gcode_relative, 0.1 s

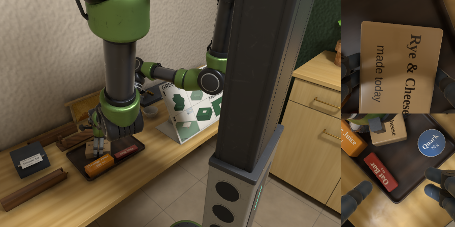R 440 -87 156, 21 24 -95, 63 -77 -5, 64, tips 0 -41 146, 12 40 146, -12 40 147. L 528 21 29, 14 15 -98, 72 -69 0, 79, tips 0 48 145, 12 -48 147, -12 -48 147. Base. Camera -230 530 794, 47 -68 -56, -82 -57 0

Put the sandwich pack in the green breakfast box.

T1 G91 G1 X0.0 Y0.0 Z0.0 A0.0 B0.0 C0.0 S63.6
T2 G91 G1 X-0.1 Y0.0 Z6.8 A0.0 B0.0 C0.0 S63.8
T2 M100 (thumb) 0.0 0.4 0.9
